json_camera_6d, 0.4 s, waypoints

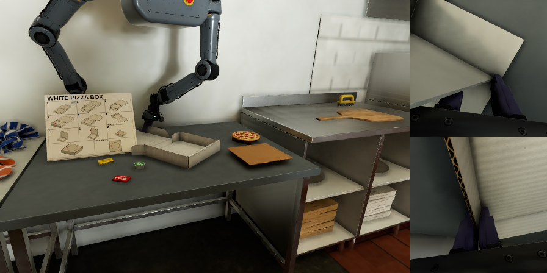R -357 -41 1512, -41 81 42, -50 18 -85, 10. L -656 24 1249, -9 100 -2, -60 -4 80, 41. Base. Camera 461, 2 -95 -31
{"right": {"position": [-0.357, -0.041, 1.512], "rotation": [0.761, 0.559, -0.329, -0.500, 0.184, -0.846], "gripper": 0.010}, "left": {"position": [-0.656, 0.024, 1.249], "rotation": [-0.792, -0.086, -0.604, -0.603, -0.042, 0.797], "gripper": 0.041}, "base": [0.000, 0.000, 0.000]}

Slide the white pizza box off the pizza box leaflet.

{"right": {"position": [-0.333, -0.036, 1.535], "rotation": [0.782, 0.526, -0.334, -0.521, 0.258, -0.814], "gripper": 0.000}, "left": {"position": [-0.677, 0.033, 1.225], "rotation": [-0.797, -0.175, -0.578, -0.583, -0.027, 0.812], "gripper": 0.040}, "base": [0.000, 0.000, 0.000]}
